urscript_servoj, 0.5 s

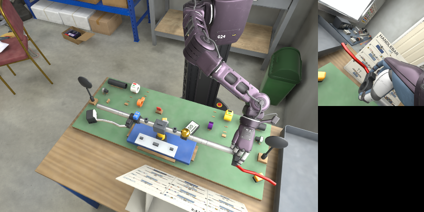R joints 101 15 -122 70 59 -68 98, 675 -118 1011, 15 -14 -98, 85 -49 20, 38, tips 13 4 105, 13 72 105, 5 38 53, -9 36 47, -18 35 43. Torso joints 704. Base. Camera 937 -409 1725, -59 4 -80, 13 99 -5
servoj([1.7626, 0.2597, -2.1319, 1.2133, 1.0268, -1.1828, 1.7088])
rq_move(134)
set_thumb([0.013, 0.004, 0.105])
set_index([0.013, 0.072, 0.105])
set_middle([0.005, 0.038, 0.053])
set_ring([-0.009, 0.036, 0.047])
set_little([-0.018, 0.035, 0.043])
set_torso([0.704])
set_base([0.000, 0.000, 0.0000])

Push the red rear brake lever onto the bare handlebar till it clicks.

servoj([1.8218, 0.4597, -2.1689, 1.4941, 0.9066, -1.2112, 1.8120])
rq_move(181)
set_thumb([0.015, 0.021, 0.104])
set_index([0.013, 0.056, 0.104])
